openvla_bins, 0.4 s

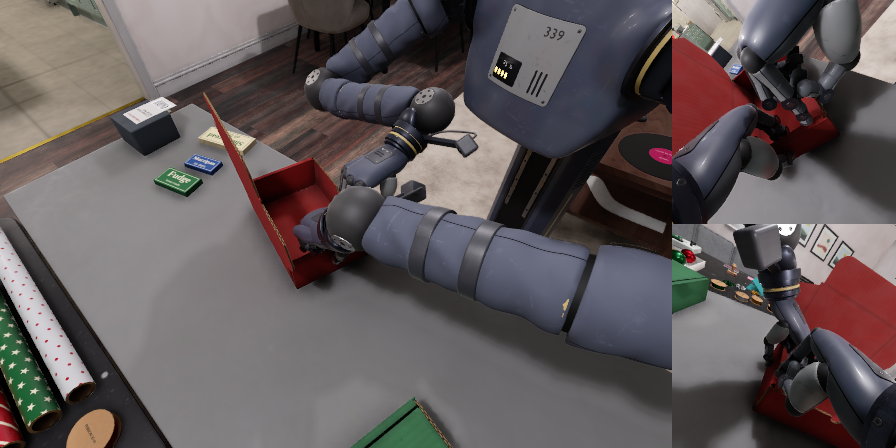R 42 0 578, -19 87 46, -83 10 -55, 0, tips 21 44 80, 17 47 124, 6 44 74, -10 40 66, -22 38 60. L -5 55 591, 6 67 74, 52 61 -60, 9, tips 16 -38 122, 24 -62 125, 6 -62 124, -10 -43 56, -22 -42 51. Base. Camera 526, -5 -66 -75

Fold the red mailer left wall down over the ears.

128 123 122 128 128 128 0 128 128 128 128 128 128 128 128 128 128 128 128 128 128 128 128 128 128 128 128 128 0 128 128 128 128 128 128 128 128 128 128 128 128 128 128 128 128 128 128
